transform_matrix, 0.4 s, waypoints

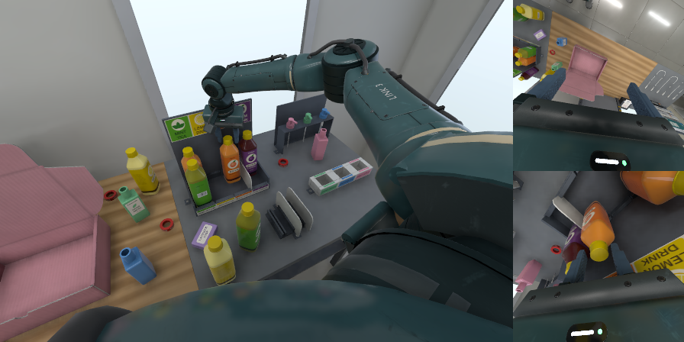R 604 -307 199, 17 -14 -98, 65 76 0, 44. L 382 337 664, 0 0 -100, 0 100 0, 110. Base. Head -36 46. Camera 95 -48 626, 56 -41 -72, -59 -81 0
right matrix: -0.740 0.651 0.167 0.604 0.636 0.759 -0.139 -0.307 -0.217 0.003 -0.976 0.199; gripper: 0.044
left matrix: -1.000 0.000 0.001 0.382 0.000 1.000 0.000 0.337 -0.001 0.000 -1.000 0.664; gripper: 0.110
base: 0.000 0.000 0.000
head: -0.633 0.800

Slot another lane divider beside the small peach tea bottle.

right matrix: -0.747 0.644 0.165 0.569 0.628 0.765 -0.143 -0.300 -0.218 -0.004 -0.976 0.218
